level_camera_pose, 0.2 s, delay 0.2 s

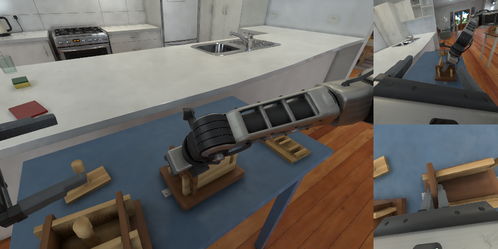R -14 367 336, -28 84 46, 86 0 52, 11. L -193 190 208, 72 7 69, 62 38 -69, 110. Base. Camera 445, 0 57 82, 100 0 0
R496592334472584546586500552011 L452548302572507569562538431110 B500500500

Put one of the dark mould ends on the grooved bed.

R496595334472585546586500552000 L452547302
